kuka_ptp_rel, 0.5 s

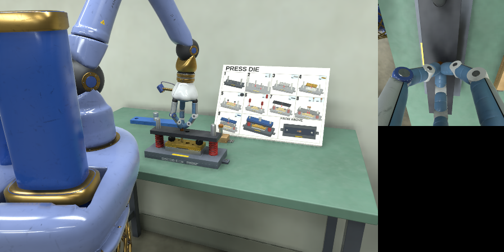R joints 45 21 -5 128 5 37 -2, 278 -242 117, -5 9 -99, 63 -77 -10, 0, tips 0 -8 145, 7 3 144, -7 3 144. Torso joints 583. Base. Camera -707 -299 469, 94 3 -34, 3 -100 -3

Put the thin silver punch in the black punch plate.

GRIP(17.4)
SET_thumb({thumb_x 0.0, thumb_y -14.0, thumb_z 3.6})
SET_index({index_x 13.1, index_y 8.5, index_z 4.6})
SET_middle({middle_x -14.1, middle_y 8.5, middle_z 4.5})
